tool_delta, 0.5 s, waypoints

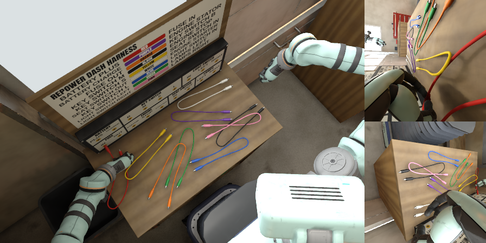R 292 908 489, -9 77 64, -54 50 -68, 11, tips 14 23 90, 15 56 91, 5 37 62. L -222 1040 204, -22 80 56, -92 3 -40, 1, tips 14 -28 91, 16 -47 92, 6 -36 54. Base. Camera 1075, 0 95 31, 100 0 0

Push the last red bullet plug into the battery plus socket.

R500500500500500500499t500500500i500500500m500500501 L457525438502506472499t502486492i503513492m500499498 B500500500
